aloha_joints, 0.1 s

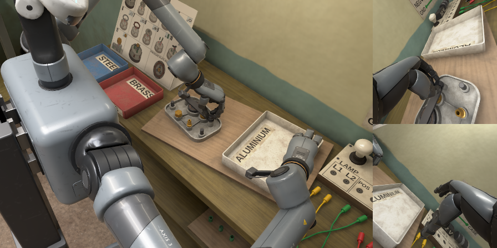R joints -16 84 -2 113 -58 11 130, 540 -288 196, 49 19 -85, 73 45 52, 96, tips 17 -13 122, 29 106 123, 6 107 125, -18 107 121. L joints 110 52 -126 107 -120 22 -109, 521 64 70, 0 1 -100, -85 52 0, 6, tips 16 -33 123, 25 -60 125, 6 -51 123, -13 -41 64. Torso joints 767. Camera -60 -655 969, 39 58 -72, 84 -54 2
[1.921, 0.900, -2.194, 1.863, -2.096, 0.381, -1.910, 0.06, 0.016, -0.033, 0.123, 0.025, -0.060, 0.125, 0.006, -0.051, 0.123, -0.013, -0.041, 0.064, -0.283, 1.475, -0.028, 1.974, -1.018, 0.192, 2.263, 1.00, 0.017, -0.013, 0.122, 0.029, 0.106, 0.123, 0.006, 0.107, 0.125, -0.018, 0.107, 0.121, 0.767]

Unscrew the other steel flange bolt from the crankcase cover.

[1.921, 0.900, -2.194, 1.862, -2.094, 0.380, -1.911, 0.00, 0.019, -0.047, 0.119, 0.024, -0.051, 0.122, 0.006, -0.048, 0.121, -0.013, -0.041, 0.061, -0.281, 1.475, -0.029, 1.974, -1.019, 0.191, 2.263, 1.00, 0.017, -0.013, 0.122, 0.029, 0.106, 0.124, 0.006, 0.107, 0.125, -0.018, 0.107, 0.121, 0.767]
